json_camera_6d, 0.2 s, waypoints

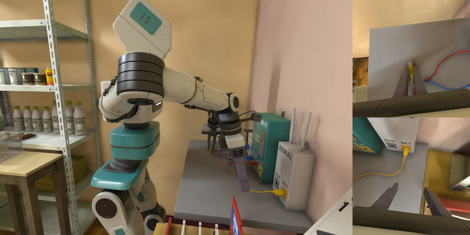R 215 205 575, 24 96 16, -14 20 -97, 80. L 218 185 1095, 3 83 55, 99 3 -10, 15. Base. Camera 416, 1 -98 -20
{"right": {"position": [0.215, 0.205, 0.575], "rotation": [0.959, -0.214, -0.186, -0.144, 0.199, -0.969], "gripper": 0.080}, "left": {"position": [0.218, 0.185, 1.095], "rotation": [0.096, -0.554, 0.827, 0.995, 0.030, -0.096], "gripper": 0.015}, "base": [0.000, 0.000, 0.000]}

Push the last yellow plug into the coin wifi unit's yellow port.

{"right": {"position": [0.215, 0.205, 0.575], "rotation": [0.959, -0.214, -0.186, -0.144, 0.199, -0.969], "gripper": 0.080}, "left": {"position": [0.218, 0.182, 1.095], "rotation": [0.096, -0.553, 0.828, 0.995, 0.029, -0.096], "gripper": 0.000}, "base": [0.000, 0.000, 0.000]}
